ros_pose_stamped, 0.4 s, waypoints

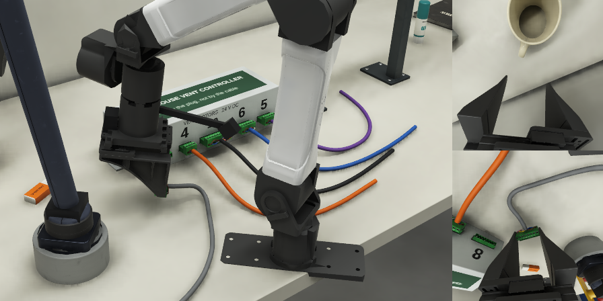R 152 -96 39, -3 11 -99, -99 -16 1, 42. L 301 239 129, 0 -4 -100, -6 100 -4, 75. Camera -773 -281 681, 85 8 -53, 12 -99 3
right_pose: {position: {x: 0.1522, y: -0.0957, z: 0.0388}, orientation: {x: -0.761, y: 0.646, z: 0.046, w: 0.034}}
right_gripper: {position: 0.0419}
left_pose: {position: {x: 0.3007, y: 0.2394, z: 0.1288}, orientation: {x: -0.029, y: 0.999, z: -0.019, w: 0.001}}
left_gripper: {position: 0.0750}

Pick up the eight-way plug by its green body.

right_pose: {position: {x: 0.1459, y: -0.1213, z: 0.0303}, orientation: {x: -0.580, y: 0.814, z: 0.037, w: 0.003}}
right_gripper: {position: 0.0318}
